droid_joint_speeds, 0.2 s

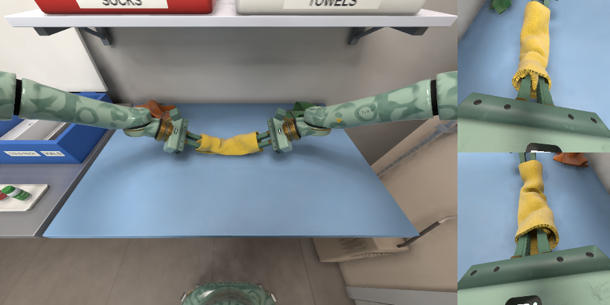R joints 123 33 -142 94 -156 -30 -127, 576 -86 835, 14 79 -60, 94 8 32, 14. L joints 124 33 -143 95 -154 -29 -129, 575 91 836, 15 -79 -60, -94 7 -33, 13. Torso joints 202. Base. Head 0 50. Camera 206 0 1230, 64 0 -77, 0 -100 0

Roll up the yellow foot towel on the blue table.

[0.00, 0.00, 0.00, 0.00, 0.00, 0.00, 0.00, 0.83, -0.01, 0.02, 0.02, 0.01, 0.01, 0.00, -0.01, 0.82, 0.000, 0.000, 0.000, 0.00, 0.00, 0.00]
